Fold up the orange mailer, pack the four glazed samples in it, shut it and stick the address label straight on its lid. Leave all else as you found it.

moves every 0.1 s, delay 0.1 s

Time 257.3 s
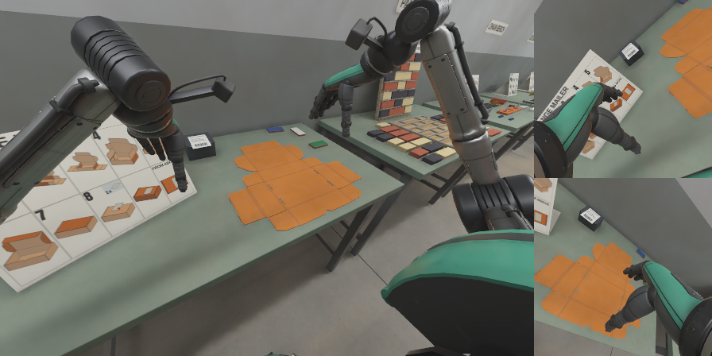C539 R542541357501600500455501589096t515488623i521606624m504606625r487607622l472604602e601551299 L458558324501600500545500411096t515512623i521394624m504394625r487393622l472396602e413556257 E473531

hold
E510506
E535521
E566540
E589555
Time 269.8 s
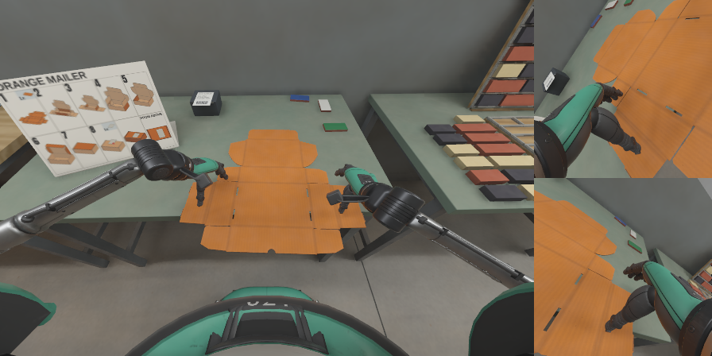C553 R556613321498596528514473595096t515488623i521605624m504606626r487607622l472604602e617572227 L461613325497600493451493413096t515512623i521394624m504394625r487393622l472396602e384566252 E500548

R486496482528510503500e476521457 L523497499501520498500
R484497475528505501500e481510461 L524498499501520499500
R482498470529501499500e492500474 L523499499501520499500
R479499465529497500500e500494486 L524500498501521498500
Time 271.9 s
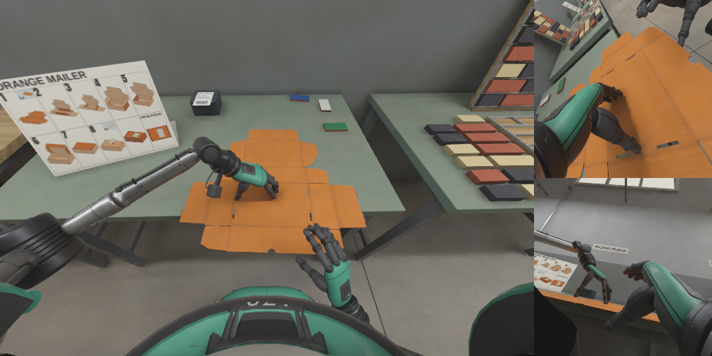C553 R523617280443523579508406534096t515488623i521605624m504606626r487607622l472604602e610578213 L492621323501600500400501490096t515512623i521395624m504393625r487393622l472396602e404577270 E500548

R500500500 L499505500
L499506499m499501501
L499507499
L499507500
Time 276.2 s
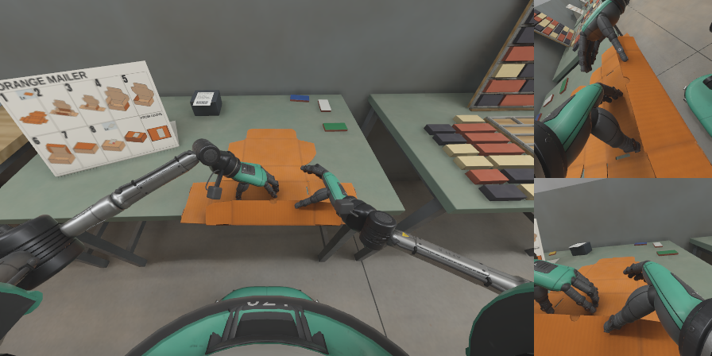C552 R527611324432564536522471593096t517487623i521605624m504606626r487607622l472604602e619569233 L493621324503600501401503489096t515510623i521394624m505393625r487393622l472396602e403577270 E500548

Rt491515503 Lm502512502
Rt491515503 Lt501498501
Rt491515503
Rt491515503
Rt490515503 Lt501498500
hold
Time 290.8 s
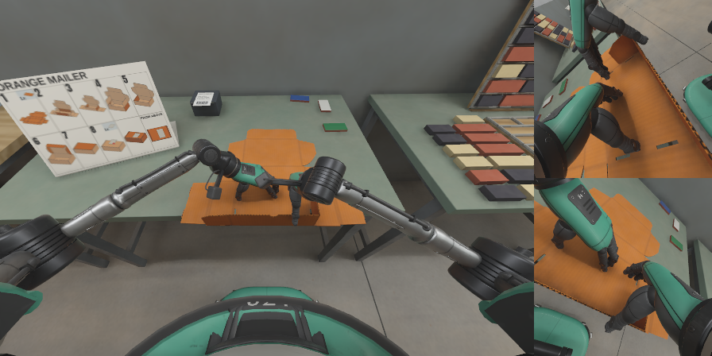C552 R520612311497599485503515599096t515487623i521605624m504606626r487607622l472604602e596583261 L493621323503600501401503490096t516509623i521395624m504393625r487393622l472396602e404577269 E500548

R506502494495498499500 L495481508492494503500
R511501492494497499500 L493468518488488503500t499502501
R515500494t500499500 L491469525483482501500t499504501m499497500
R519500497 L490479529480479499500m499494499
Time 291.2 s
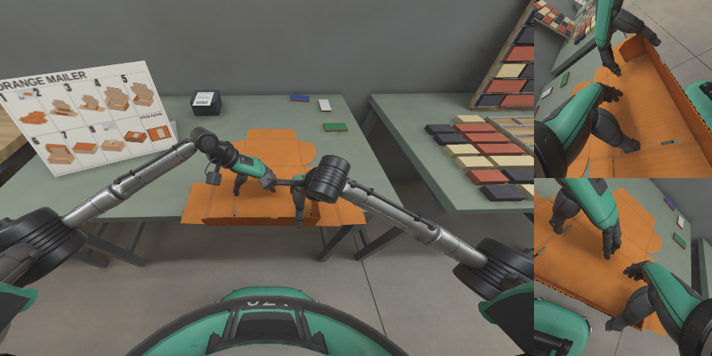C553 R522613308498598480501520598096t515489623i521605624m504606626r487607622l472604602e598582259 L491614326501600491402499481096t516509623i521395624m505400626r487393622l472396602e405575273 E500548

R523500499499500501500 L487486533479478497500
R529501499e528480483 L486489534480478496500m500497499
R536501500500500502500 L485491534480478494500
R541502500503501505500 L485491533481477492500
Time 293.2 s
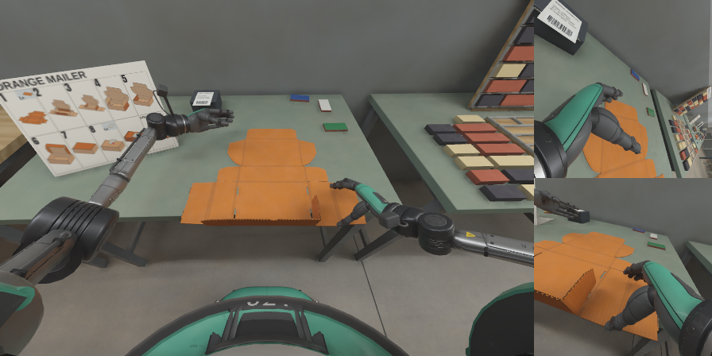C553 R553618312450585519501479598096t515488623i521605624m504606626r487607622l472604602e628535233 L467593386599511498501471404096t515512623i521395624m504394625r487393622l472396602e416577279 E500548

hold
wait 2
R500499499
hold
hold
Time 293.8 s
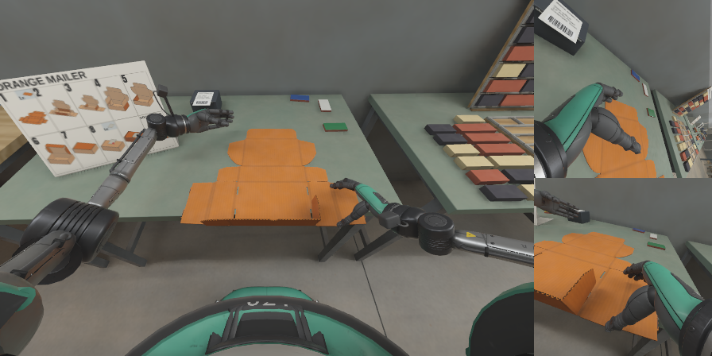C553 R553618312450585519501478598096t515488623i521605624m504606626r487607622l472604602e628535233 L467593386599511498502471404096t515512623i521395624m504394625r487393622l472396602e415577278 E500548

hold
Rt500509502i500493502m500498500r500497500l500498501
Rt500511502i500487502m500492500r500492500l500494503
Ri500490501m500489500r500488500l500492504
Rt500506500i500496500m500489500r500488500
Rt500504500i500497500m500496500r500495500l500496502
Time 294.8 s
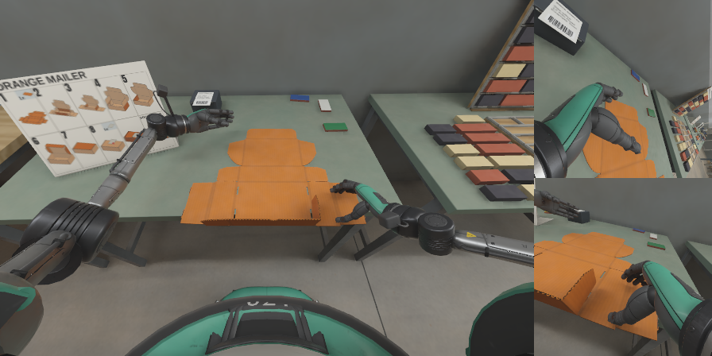C553 R553618312450585519501478598073t515503625i521591626m504592626r488592622l472594608e628535233 L467593386599511498502471404096t515512623i521395624m504394625r487393622l472396602e416577278 E500548

R500503500t500511500i500494501m500496500 L500501500
R500506499501500500500t499498500i501500500m500499500 L501502501
R500507499502500500500i500502500 L501504501
R500506499504500500500 L501505501
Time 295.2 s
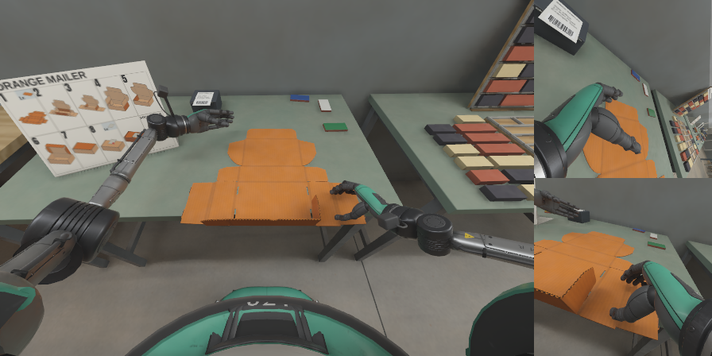C553 R553619312450585519501478598062t515511625i521587626m504589626r488592622l472593608e628536233 L467594386599511498502471404096t515512623i521395624m504394625r487393622l472396602e416577279 E500548

R500504497508500500500t500495499 L501507501
R500504496510500500500t499494499 L501508502
R499503496511500500500t498494499 L501508502
R499502496511500500500t498494500 L501508502
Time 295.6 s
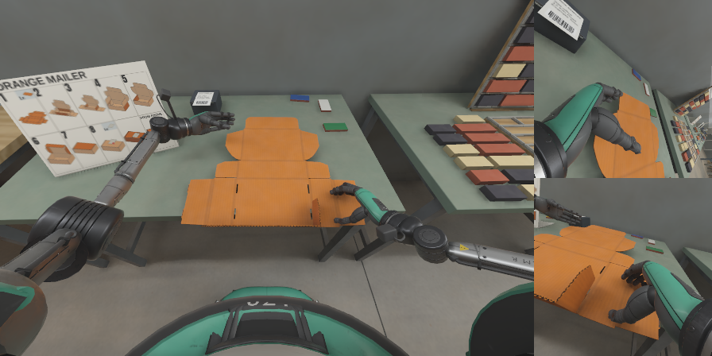C553 R553621311451582528500468595069t517506625i521591626m504590626r488592622l472593608e628538232 L467597387599511498502471404096t515512623i521395624m504394625r487393622l472396602e418577280 E500548

R500503496510500500500t497493500 L503508502
R500503497508500500500t497494499 L503507502
R500503498507500500500 L504506502
R500503498506500500500t497496499i500501500 L506505502
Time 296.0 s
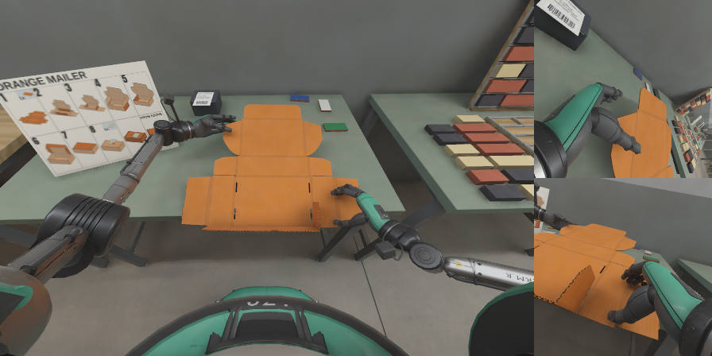C553 R553620311451578539500455589072t517504625i521591626m504590626r488592622l472593608e628540232 L468600387599511498502471404096t515512623i521395624m504394625r487393622l472396602e420577281 E500548

R500503498504500500500t498504501i500498500m500499500 L508504502
Rt498506501i500497500m500498500 L508503501
R500502500501500500500t498504500i500498500m500499500 L508502500
Rt498502500 L510502500
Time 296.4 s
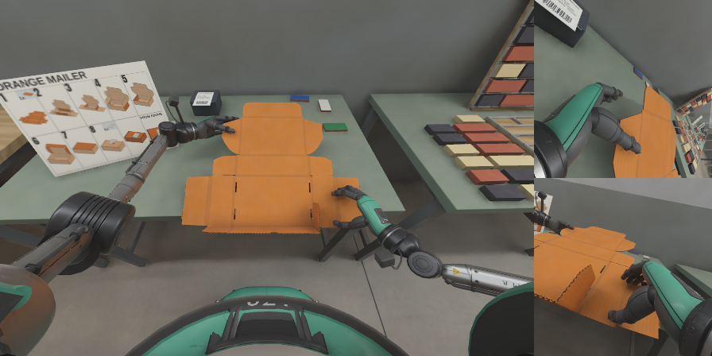C553 R553621310451575543500450587069t517506625i521589626m504590626r488592622l472593608e628542231 L471602388599511498502471404096t515512623i521395624m504394625r487393622l472396602e422577282 E500548

R500502502502501500500t498496500i500502500m500502500 L517502501
Rt498496500 L523502501
R500500500499500500500t497496500 L494500500
Rt497496499 Lt500501500
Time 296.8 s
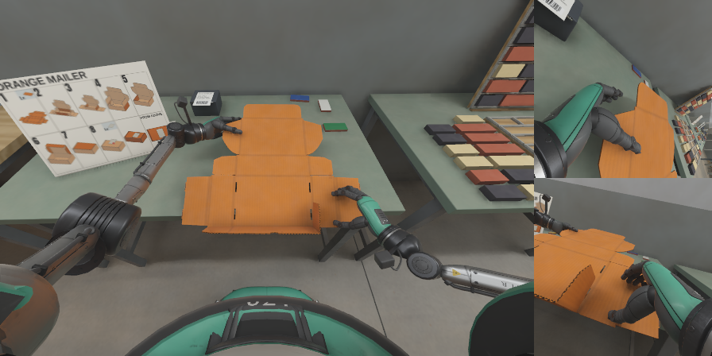C553 R553621310451575544501449586070t517505625i521590626m504591626r488592622l472593608e628542231 L478602388599511498502471404096t515512623i521395624m504394625r487393622l472396602e425579282 E500548

Rt496495499
hold
hold
R501502501501500500500 L522496500501500499500
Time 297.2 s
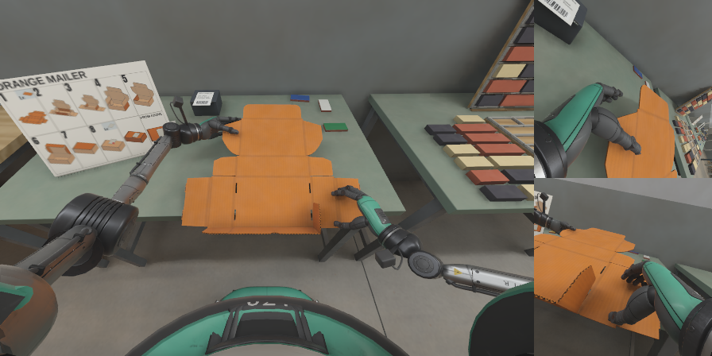C553 R553620310451576543500451587073t515503624i521591626m504591626r488592622l472593608e628541231 L474602388599511498502471404096t515513623i521395624m504394625r487393622l472396602e424578281 E500548

R501503502500499501500 L538493499502500497500
R501503504493500501500 L530494498t500499500
R501503506486500500500t497498499 L511497499
R500503508482500499500
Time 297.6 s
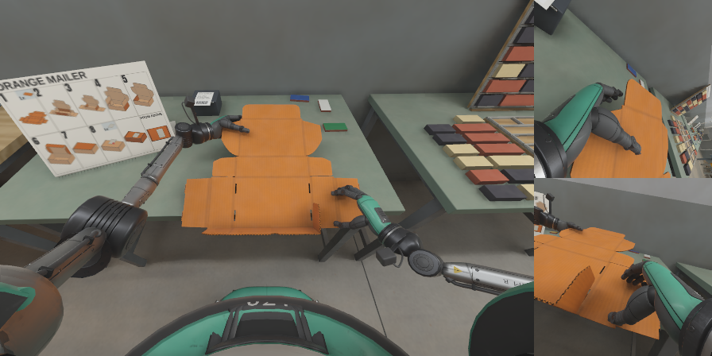C553 R553621310450576540501454589074t516502624i521591626m504591626r488592621l472593608e628541232 L484600387600509499501473404096t515513623i521395624m504394625r487393622l472396602e427580281 E500548

R500503507481500499500
R501504506483500500500r498500500
R501505505486500500500t496500500
R500505503488500500500r497500501
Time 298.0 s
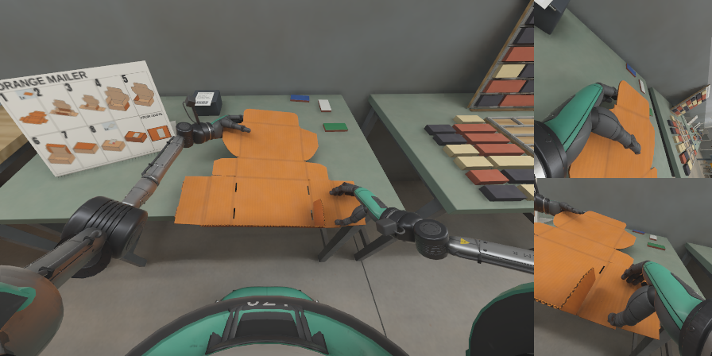C553 R554621312450585519500478598075t516501624i521591626m504591626r489591621l472593608e629538233 L484600387600508498501473404096t515512623i521395624m504394625r487393622l472396602e427580281 E500548

R500505502492499500500t496501501
L500500501
Rt497501501
Rt497502500r497500501 Li500499500
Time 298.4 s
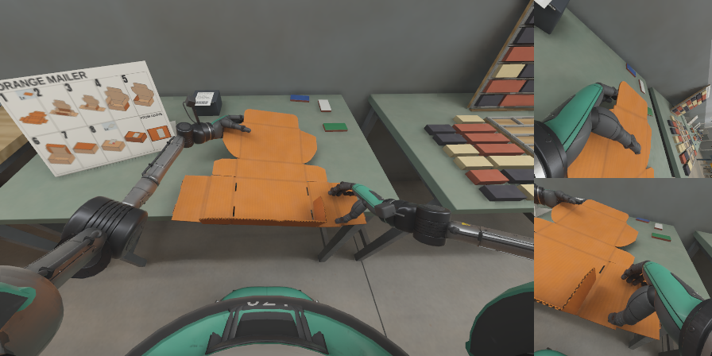C553 R553621313450586510499488599075t515501624i521591626m504591626r488591621l472593608e628538233 L484600387600508499501473404096t515512623i521394624m504394625r487393622l472396602e427580281 E500548

hold
hold
hold
Rt497503500r497500500 L501500502
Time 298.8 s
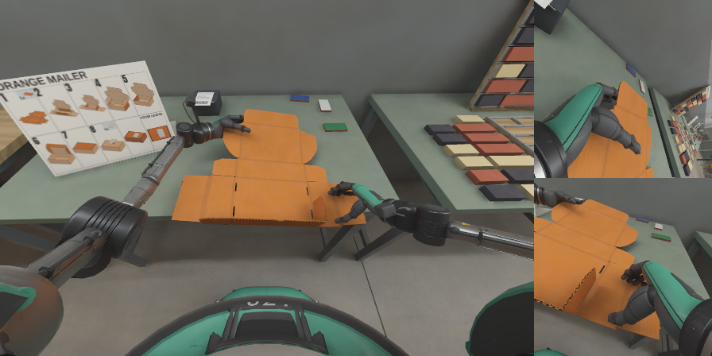C553 R553621313450586510499488599075t515501624i521591626m504591626r488591622l472593608e628538233 L484600387600508499501473404096t515512623i521395624m504394625r487393622l472396602e427580281 E500548

hold
Rr496500500
Rt497504500
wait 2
Rt498504500r497499501 Li501498499
hold
R502507500
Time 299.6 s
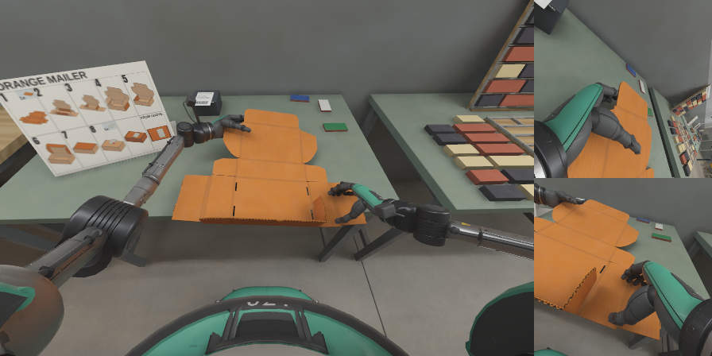C553 R553621313450586510499488599074t514502624i521591626m504591626r487592621l472593608e628538233 L485600388600508499501473404096t515512623i521395625m504394625r487393622l472396602e427580282 E500548

Rt499505500
hold
Li500496498
hold
Li501495498
Rt499505500 L501494498501502501500i501495498
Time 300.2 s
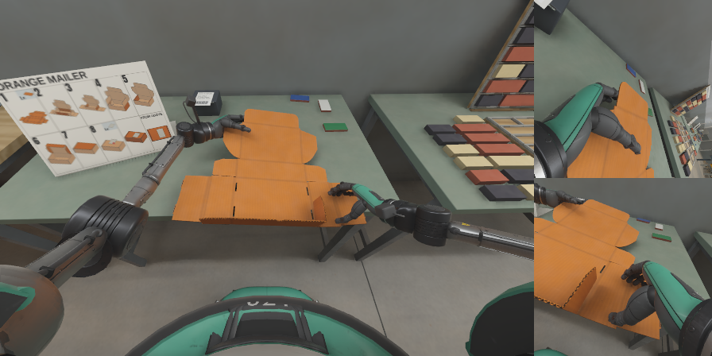C553 R553621313450586510499488599074t515502624i521591626m504591626r487592622l472593608e628538233 L485600388600508499501473404096t515512623i521396625m504394625r487393622l472396602e427580282 E500548

Rr497498501 L500482494502505502500
L499472490503507502500
Rr497498501 L500469486503506502500
Rt498506501 L501469482503504502500e476500489
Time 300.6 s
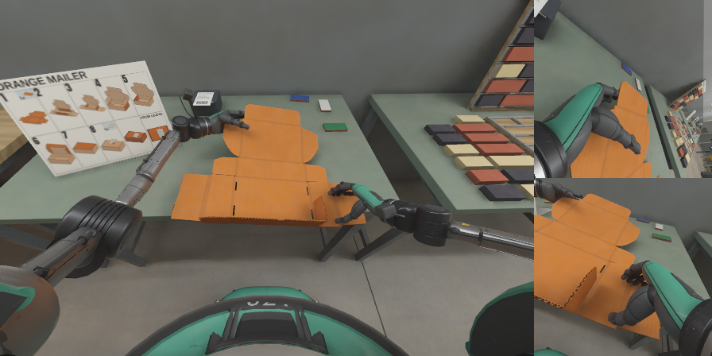C553 R553621313450586510499488599074t515502624i521591626m504591626r488592622l472593608e628538233 L484593385599510493496475403096t515512623i521394624m504394625r487393622l472396602e424579281 E500548

L501468477504502501500e473502484
L500467472505502500500e473503480
R502507501r496498501 L500468468505503499500
R502507501t500505500 L500470465506504499500i500499499
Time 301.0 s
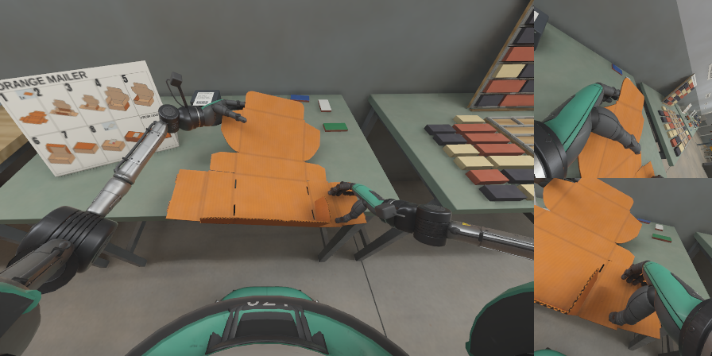C553 R553621313450586510498488599072t514503624i521591626m504591626r489592622l472593608e628538233 L484579375599513490493481402096t515512623i521393624m504394625r487393622l472396602e413580274 E500548

Rr495498500 L499472462507505499500
Rt500504500r495498500 L499474458508506499500i500499499
Rt500503500 L499478455510507499500i501499499
Rt500502500 L498483453512508499500i501498499
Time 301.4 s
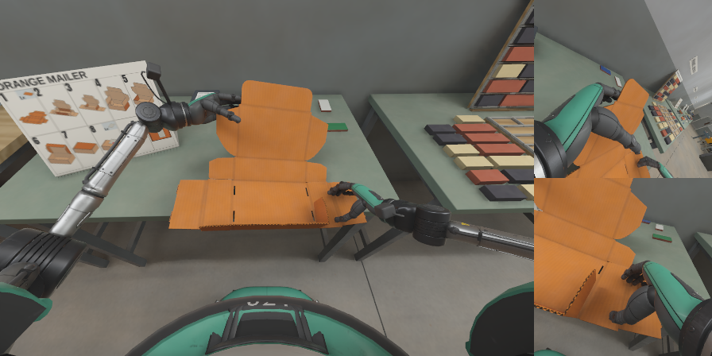C553 R553621313450586510498488599071t514505624i521591626m504591626r489591621l472593608e628538233 L483567358598514486487491401096t515512623i521394624m504394625r487393622l472396602e403581264 E500548

Rr495498501 L498488452513509499500
Rt500501501 L498493451514509500500
Rr495498501 L498498451514508501500i501496498
L498502451514508501500i501495497
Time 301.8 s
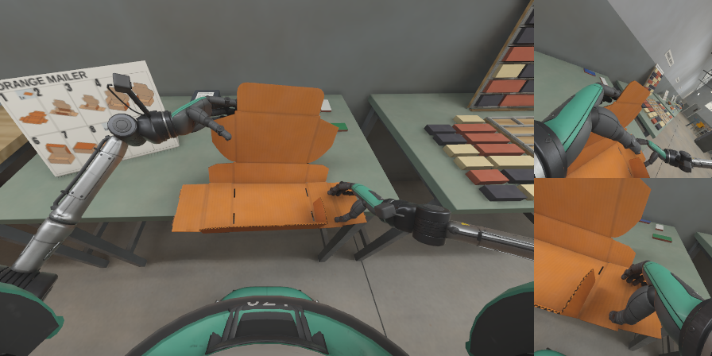C553 R553621313450586510498488599071t515505624i521591626m504591626r488591622l472593608e628538233 L482561336596517478476509403096t515512623i521396625m504394625r487393622l472396602e397584250 E500548

Rt500500499r495499500 L498506452515508501500e498507461
L499511453515507501500i501494497e501507459
Rt500499500 L499515455515506501500
Rt499499500 L500519457514505500500
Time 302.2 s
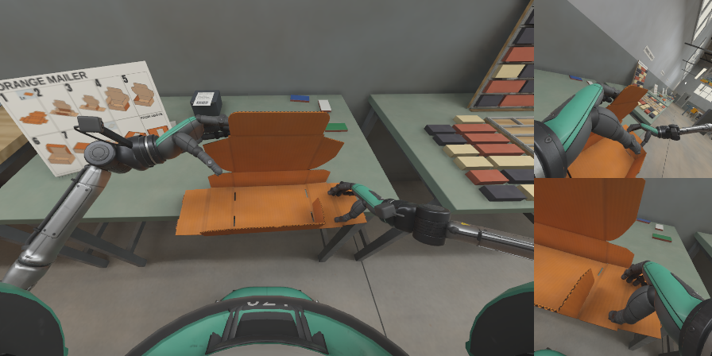C553 R553621313450586510499488599071t516505624i521591626m504591626r486591621l472593608e628539233 L480564315593524474467529410096t515512623i521394624m504394625r487393622l472396602e395586233 E500548

R502507499t499498500 L500522459514503500500
L500525462514502500500i500496498
Rr497499501 L500526465514502500500
Rt498497500 L500527468513502501500
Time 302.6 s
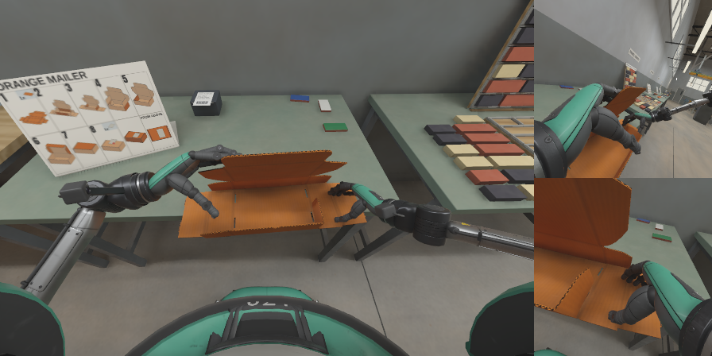C553 R553621313450586510499488599071t516505624i521591626m504591626r486591621l472593608e628538233 L480573297592530476464547420096t515512623i522392623m504394625r487393622l472396602e402589213 E500548

Rt497496500r498498501 L501530471512501501500
L501529475511501500500
Rt497495500 L501525479510501500500
L500522483508501500500i500499499
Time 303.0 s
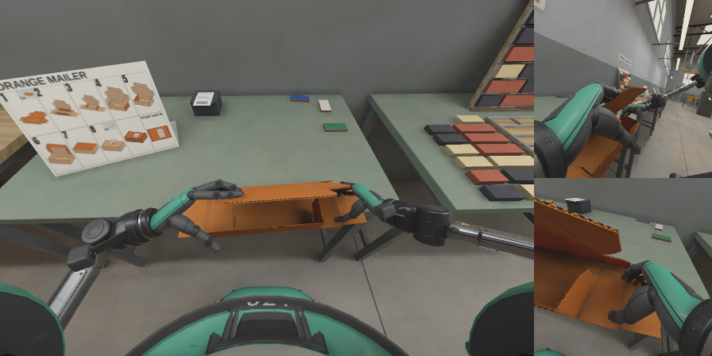C553 R553621313450586510499488599071t516505625i521591626m504591626r487591622l472593608e628538233 L479585284592535482463561430096t515512623i522392623m504393625r487393622l472396602e411589197 E500548

Rt496495500 L500521486507501500500i500501500
Rt496494499r498499501 L500521487507501500500i500501500
L501522488508500500500
Rt495493499 L501518491506500500500
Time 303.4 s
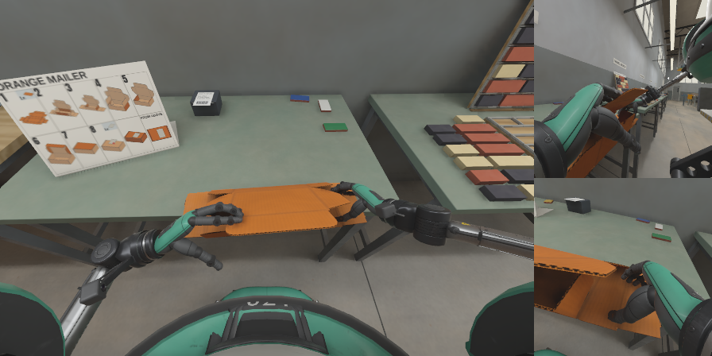C553 R553621313450586510499488599071t516505625i521591626m504591626r487591622l472593608e628538233 L479594277592537485462569438096t515512623i521396625m504394625r487393622l472396602e417588190 E500548

Rt495493499r498499500 L500509495
L500503499i500496499
Rt494493499
Rt494493499
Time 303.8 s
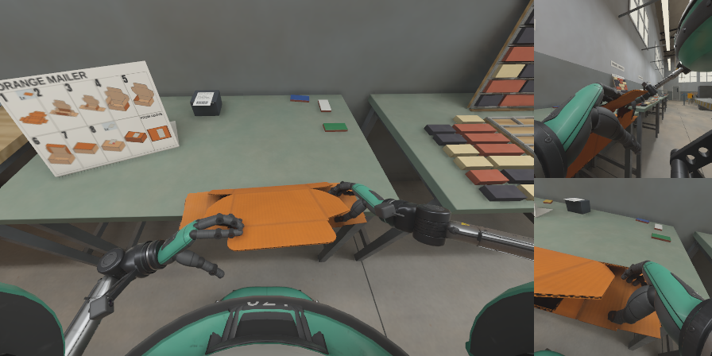C553 R553621313450586510499488599072t516504625i521591626m504591626r487591622l472593608e628538233 L479599275592537487463573442096t515512623i521396625m504394625r487393622l472396602e419588188 E500548

Rt494492498r498500501 Li500498499
Li500499499
Rt493492498 L500492507497500500500i500499500
L499477518491500501500e484502514
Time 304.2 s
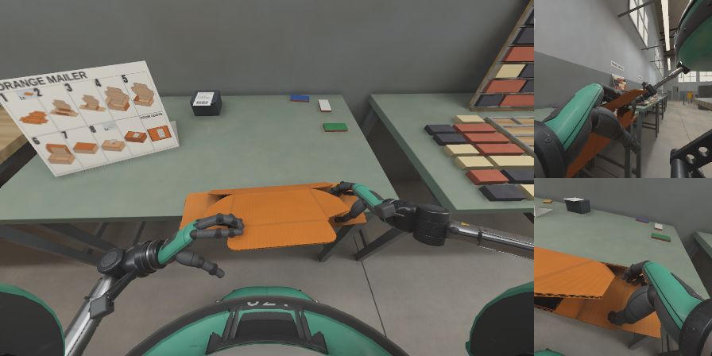C553 R553621313450586510499488599072t516504624i521591626m504591626r487591622l472593608e628538233 L479599275592537487462572442096t515512623i521396625m504393625r487393622l472396602e419588188 E500548

Rr499500500 L499465528487500501500e476503523
L499460531485500500500e475503530
L499461533484499499500e475503534
Rt493492499 L499464536484499499500
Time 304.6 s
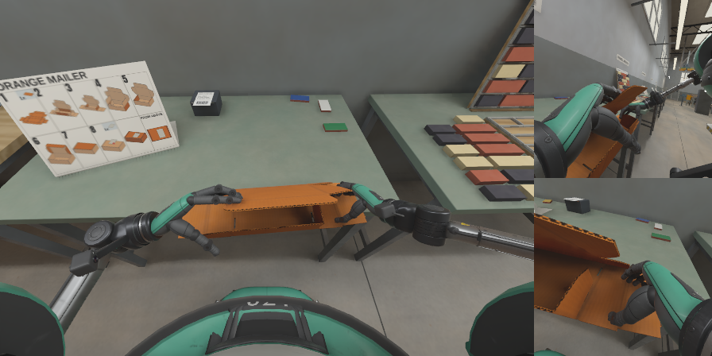C553 R553621313450586510500488599073t516503624i521591626m504591626r488591621l472593608e628539233 L479584286591535480461560430096t515512623i521394624m504393625r487393622l472396602e411589198 E500548

Rt492493499 L500467539484498500500
L499469543484498500500
Rt492494498 L499473544484497499500i500501500
L500478542485497499500
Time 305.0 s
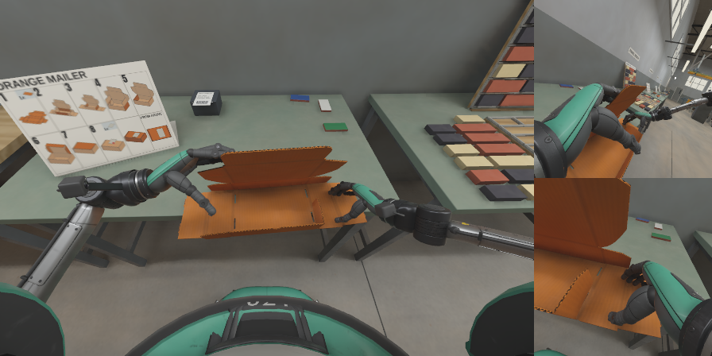C553 R553621313450586510500488599073t516503624i521591626m504591626r488591621l472593608e628538233 L478570303592529473463542417096t515512623i521394624m504394625r487393622l472396602e400589217 E500548

L501482539487497499500
Rt493495499 L501486539488495499500
Rt493496499r498500501 L502490537489495499500
Rt493497499 L502493532491495499500e497492526
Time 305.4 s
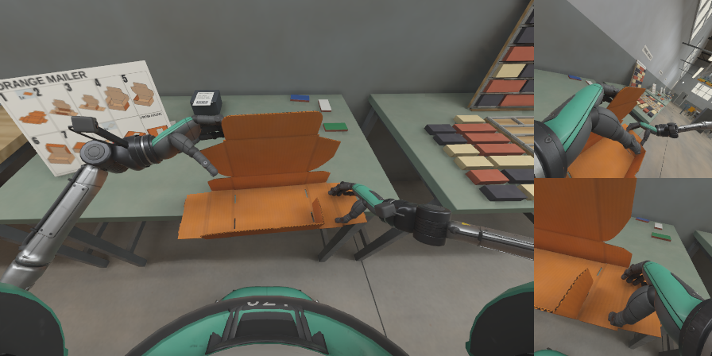C553 R553621313450586510500489599073t515503624i521591626m504591626r488592621l472593608e628538233 L478563319594522473467525409096t515512623i521394624m504394625r487393622l472396602e395586235 E500548

L502495527492496499500e498493520
Rt493498499 L501497522494496499500e499495516
L501499519495496500500e500496513
Rr498499500 L500500519495497500500e501497512
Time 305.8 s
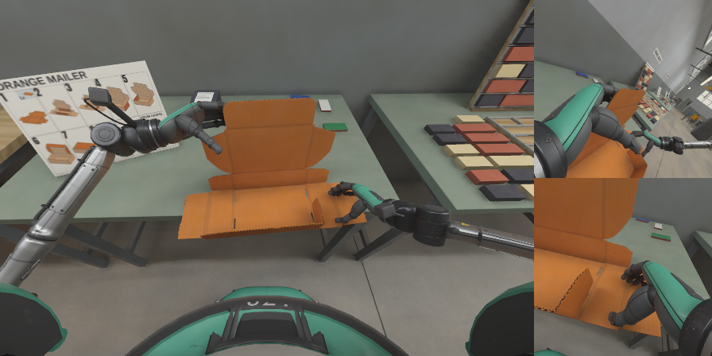C553 R553621313450586510500488599073t515503623i521591626m504591626r487592622l472593608e628538233 L479561330595518475472516405096t515512623i521394624m504394625r487393622l472396602e395583245 E500548

L499500519495497500500
L499501518495497500500
Rt493499499 L496501516496497500500
L492501515496498500500
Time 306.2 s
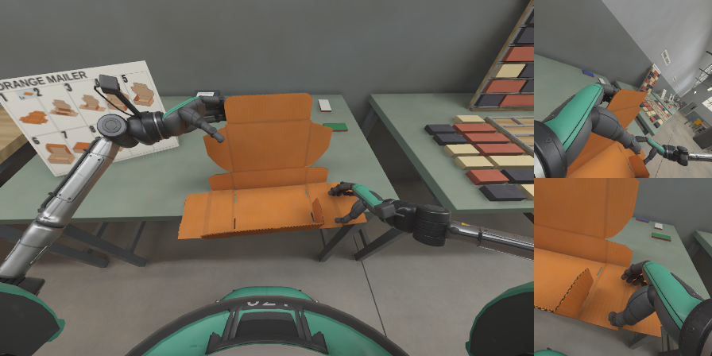C553 R553621313450586510500488599073t515503623i521591626m504591626r487592621l472593608e628538233 L478561337596516478476509403096t515512623i521394624m504394625r487393622l472396602e395582250 E500548

L487501512497499500500
Rt493500500r498498501 L482501510498499500500
Rt493501500 L476502509
L472501509499499500500
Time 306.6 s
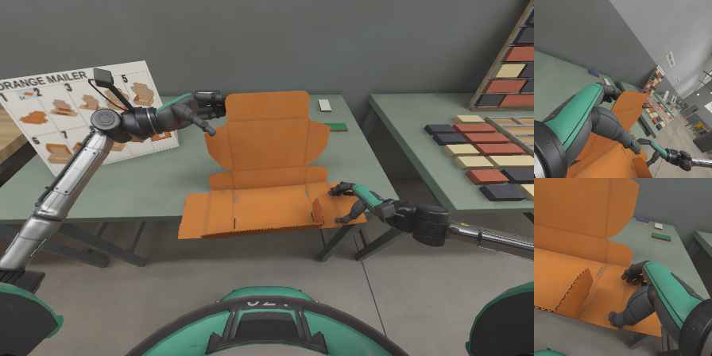C553 R553621313450586510500488599073t515503623i521591626m504591626r487592621l472593608e628538233 L472561342596515479478505403096t515512623i521394624m504394625r487393622l472396602e395581252 E500548

L476501508499499500500
Rr499497501 L487501505
Rt493501500
hold
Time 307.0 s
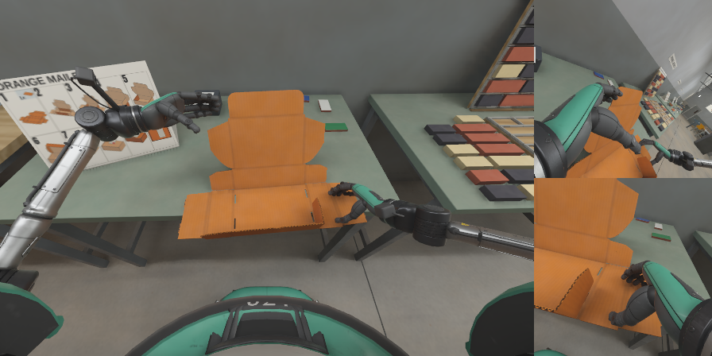C553 R553621313450586510500488599072t515504623i521591626m504591626r487592622l472593608e628538233 L463561345597515479479504402096t515512623i521394624m504394625r487393622l472396602e394580252 E500548

Rt493502500
Rr499497501
hold
Rr499496501
L501500501
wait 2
Rt492502500
Rr499496500
hold
